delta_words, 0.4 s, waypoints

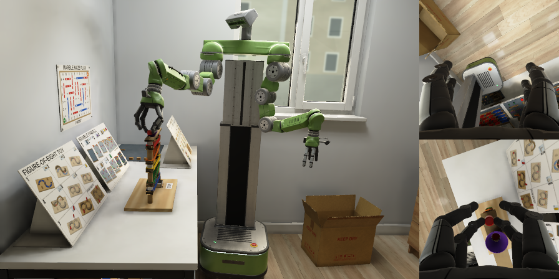R -240 239 1229, -9 93 -37, -97 0 24, 36, tips 18 -26 146, 18 26 147, -18 16 149, -18 -15 149. L 586 483 1665, 0 100 0, -49 0 -87, 126, tips 18 74 147, 18 -74 147, -18 -74 147, -18 74 147. Base. Camera 1350, 1 22 98, 100 -4 0

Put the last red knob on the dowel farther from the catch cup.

R left 1 down 10 tipaway 0 close 1i500500500m500488496r500512496 L right 0 B500500500
